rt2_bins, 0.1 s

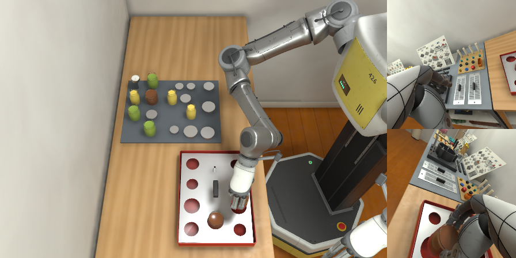R 537 166 122, 0 0 -100, 61 79 0, 47, tips 13 18 134, 26 80 135, 7 81 135, -12 47 60. L 384 450 362, 0 0 -100, -95 -30 0, 104, tips 9 10 133, 25 -112 135, 6 -113 135, -11 -113 131. Base. Camera 809 595 1268, -13 -54 -83, -97 24 0

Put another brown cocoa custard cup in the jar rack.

0 128 128 125 128 128 128 176 128 128 128 128 128 128 128 128 128 128 128 128 128 128 128 128 128 128 0 128 128 128 128 128 128 128 128 128 128 128 128 128 128 128
